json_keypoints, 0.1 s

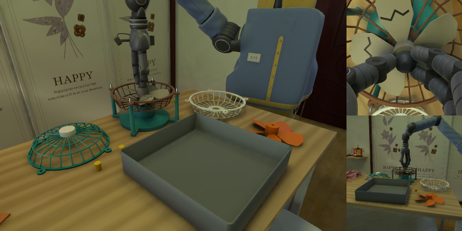R 719 -297 164, -1 -1 -100, -63 -78 1, 19, tips 0 -22 176, 15 18 178, -15 20 179. Base. Camera 1295 236 384, -75 -51 -43, -56 83 -1
{"arm": {"points": [719.6, -295.7, 284.3, 731.0, -281.9, 164.1, 706.7, -311.8, 164.5], "thumb": [0.0, -22.0, 176.5], "index": [15.2, 18.3, 178.1], "middle": [-15.2, 19.8, 178.7]}, "base": [0.0, 0.0, 0.000]}

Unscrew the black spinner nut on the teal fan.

{"arm": {"points": [718.5, -295.4, 284.8, 720.7, -284.0, 164.8, 715.4, -307.2, 164.8], "thumb": [0.0, -6.4, 170.6], "index": [15.2, 8.4, 174.6], "middle": [-15.2, 5.1, 173.5]}, "base": [-0.1, 0.0, 0.000]}
